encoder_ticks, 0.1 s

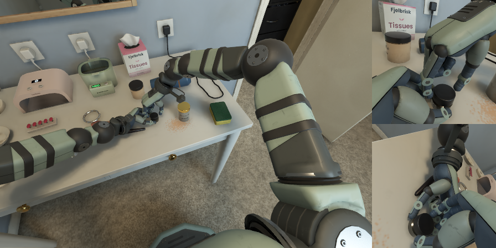R joints 115 17 37 72 4 -44 -87, 577 -68 32, 0 0 -100, 10 100 0, 23, tips 13 15 104, 13 64 106, 5 37 60, -8 34 53. L joints 94 25 56 88 -4 5 -12, 573 -59 12, -13 -83 -55, -99 13 3, 15, tips 12 -22 105, 12 -61 105, 5 -38 52, -9 -36 47. Torso joints 575. Camera 125 -27 540, 57 -22 -80, -36 -93 0
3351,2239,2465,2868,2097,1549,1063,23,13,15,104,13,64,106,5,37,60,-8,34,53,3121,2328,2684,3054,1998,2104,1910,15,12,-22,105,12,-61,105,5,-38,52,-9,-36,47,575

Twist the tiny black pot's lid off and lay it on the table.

3381,2294,2527,3018,2216,1813,1240,23,12,16,104,13,64,106,5,37,61,-8,34,55,3117,2327,2683,3050,1997,2103,1909,0,12,-37,100,14,-46,102,5,-38,52,-9,-36,47,576
